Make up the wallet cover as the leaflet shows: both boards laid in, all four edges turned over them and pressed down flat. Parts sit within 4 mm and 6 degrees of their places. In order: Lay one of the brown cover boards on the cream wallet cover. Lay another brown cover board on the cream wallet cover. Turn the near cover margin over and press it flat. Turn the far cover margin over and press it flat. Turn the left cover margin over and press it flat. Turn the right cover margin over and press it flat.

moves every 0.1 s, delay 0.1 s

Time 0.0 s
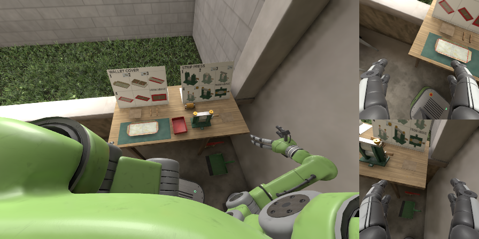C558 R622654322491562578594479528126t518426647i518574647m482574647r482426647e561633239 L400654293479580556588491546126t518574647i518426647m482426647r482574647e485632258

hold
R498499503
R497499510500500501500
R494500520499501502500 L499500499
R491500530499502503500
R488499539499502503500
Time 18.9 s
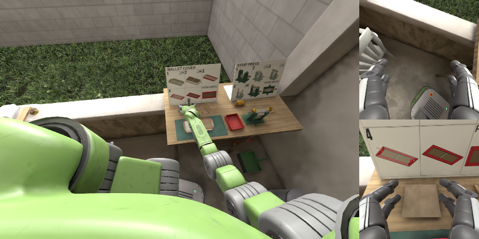C559 R516691396491562578599500511085t518449647i518550647m482550647r482450646e543631276 L401654293479580556588491546126t518574647i518426647m482426647r482574647e485632257

R502510499
R501507499
R500504499
R501502499
hold
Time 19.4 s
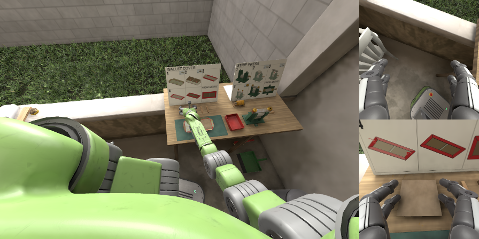C559 R517696396491562578599500511085t518449647i518550647m482550647r482450646e543631277 L401654293479580556588491546126t518574647i518426647m482426647r482574647e485632257

hold
hold
Rm500484500r500508501
Rm500483500r500517500
Rm500483499r500516500
Rm500483499
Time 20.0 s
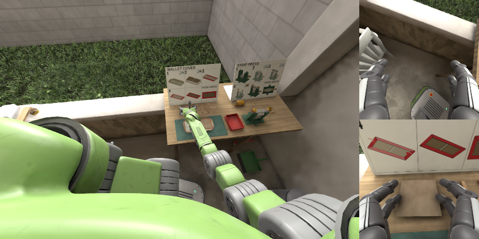C559 R517696396491562578599500511085t518449647i518550647m482544647r482452647e543631277 L401654293479580556588491546126t518574647i518426647m482426647r482574647e485632258

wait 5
R500495498
R500487497
R501477495500500500500
R503473487499500500500
R507481470498499500500
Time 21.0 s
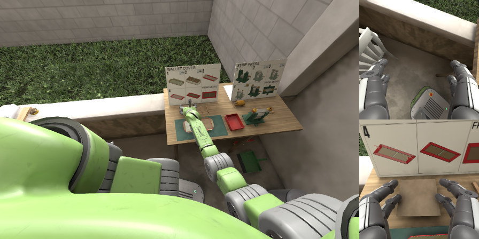C559 R518687393491563577599500511085t518449647i518550647m482544647r482451647e544632272 L401654293479580556588491546126t518574647i518426647m482426647r482574647e485632257

R510492455497499500500
R512498450497499500500
R512500451497499499500
R510503458498499499500
R507505467498499500500
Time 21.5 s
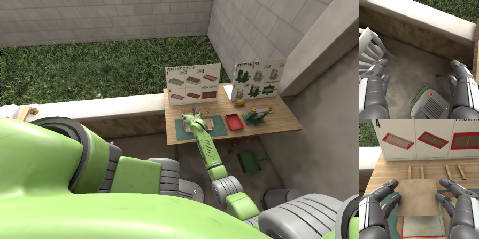C558 R523686369490567574599500513085t518449647i518550647m482544647r482451647e551637249 L400654293479580556588491546126t518574647i518426647m482426647r482574647e485632258

R505506478
R503505487499499500500
R502504493
R501501497
hold
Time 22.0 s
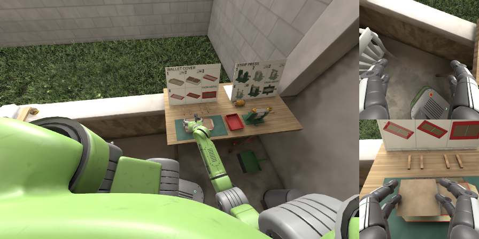C559 R525688362489568572599501514085t518449647i518550647m482544647r482451647e553637243 L401654293479580556588491546126t518574647i518426647m482426647r482574647e485632258

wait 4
R501505500
R501510500
R501512500
R501512500500501499500
R501510500
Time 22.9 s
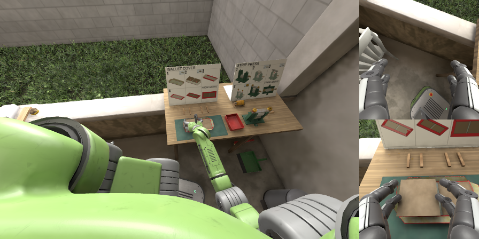C559 R525693362489568572599500514085t518449647i518550647m482544647r482451647e553638244 L401654293479580556588491546126t518574647i518426647m482426647r482574647e485632258

R500507499
R501506499
R501504499
hold
hold
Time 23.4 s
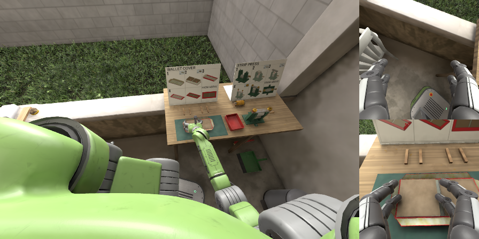C559 R526696362490568573599500513085t518449647i518550647m482544647r482451647e552638244 L401654293479580556588491546126t518574647i518426647m482426647r482574647e485632258

hold
hold
Rm500496500r500511500
Rm500499500r500504500
Rm500501500r500499500
Ri500499500m500499500
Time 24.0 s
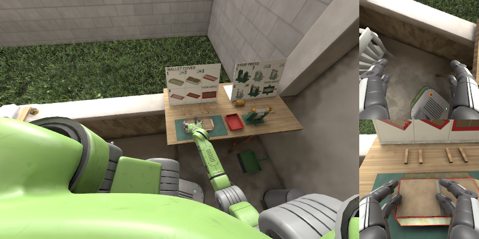C559 R526696362490568573599500513085t518449647i518550647m482545647r482453647e552638244 L401654293479580556588491546126t518574647i518426647m482426647r482574647e485632258

hold
Rm500503500
hold
R500499499t500501500m500504500
R500494499
R500488499500499500500
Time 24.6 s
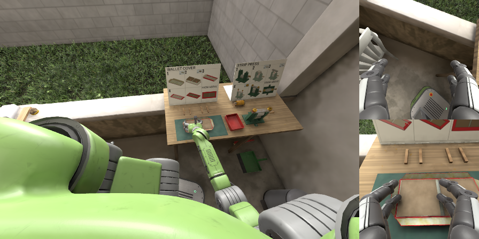C559 R526695362490568573599500513084t518450647i518550647m482548647r482451647e553638244 L401654293479580556588491546126t518574647i518426647m482426647r482574647e485632258

R503482498500497500500
R506480497501495499500
R512486495501491498500m500501500
R519495493501486498500m500501500
R522499492502484498500m500501499
